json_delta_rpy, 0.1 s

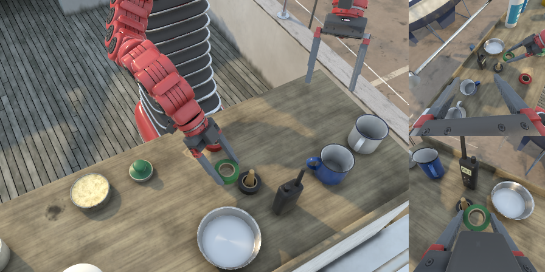R 687 -200 90, 58 29 -76, 45 -89 0, 61. L 698 42 291, 50 -47 -73, -76 -64 -11, 80. Camera 1039 -457 839, -51 28 -81, 48 88 0

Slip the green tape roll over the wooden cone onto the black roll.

{"right": {"position": {"x": 3.3, "y": 5.4, "z": 6.6}, "rotation": {"roll": 0.1, "pitch": -0.2, "yaw": -2.6}, "grip": 0.64}}
